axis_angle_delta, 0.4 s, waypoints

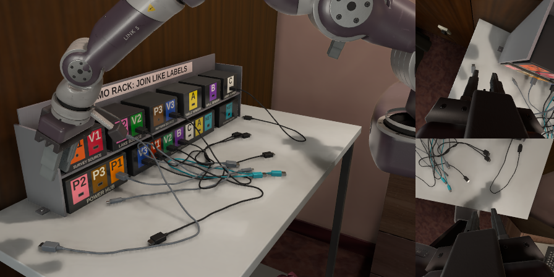R 333 -299 293, 27 11 -96, 35 -94 -1, 29. L 630 430 159, 41 7 -91, 20 -98 1, 29. Base. Camera 42 853 490, 48 -79 -38, -85 -52 1

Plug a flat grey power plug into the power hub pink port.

right position: 0.0 0.0 0.0; rotation: -0.23 0.97 -0.04 0.1
left position: 0.2 3.6 -8.5; rotation: 0.08 -0.04 1.00 5.1
base: 0.0 0.0 0.0
